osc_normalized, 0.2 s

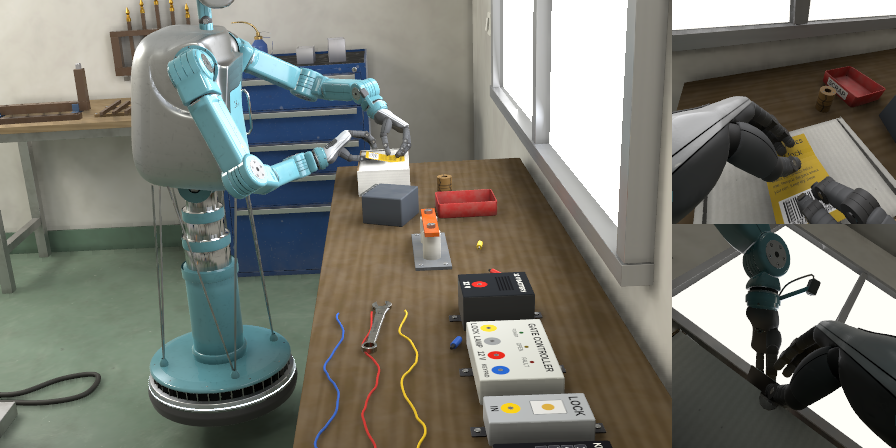R 508 5 104, 88 25 -40, 38 10 92, 22, tips 15 27 124, 21 64 125, 4 64 125. L 579 6 96, -14 -62 -77, -99 2 16, 13, tips 15 -32 124, 21 -61 126, 4 -59 124. Base. Camera 568 -2427 713, -7 94 -32, 100 5 -6

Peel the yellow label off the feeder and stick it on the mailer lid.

[0.003, -0.001, 0.006, 0.000, 0.000, 0.000, 0.54, -0.003, 0.003, 0.008, 0.000, 0.000, 0.000, 0.000, 0.000, 0.000, 0.000, 0.000, 0.000, 0.000, 0.000, 0.000, 0.55, 0.000, 0.000, 0.000, 0.000, 0.000, 0.000, -0.006, -0.008, 0.000, 0.000, 0.000, 0.000]
